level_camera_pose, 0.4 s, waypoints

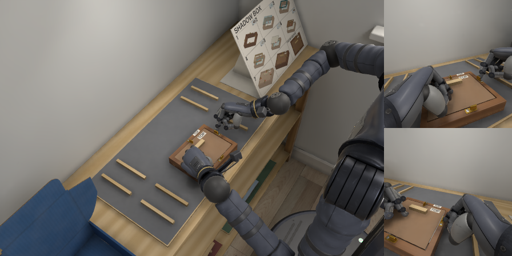R 51 936 793, -56 78 -28, -74 -31 60, 0, tips 21 44 80, 17 48 124, 6 43 74, -10 40 66, -22 39 60. L -9 940 685, 14 76 63, 74 34 -58, 0, tips 21 -44 80, 18 -48 124, 6 -44 75, -9 -41 66, -22 -38 60. Camera 1789, -3 76 65, 100 4 0
R513734448444578472426469560000t500500500i500500500m500500500r500500500l500500500 L498735421514576563574534442000t500500500i500500500m500500500r500500500l500500500

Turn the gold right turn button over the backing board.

R512734444444578471426469560000 L498740421516578561574531440000t501499500i499499500
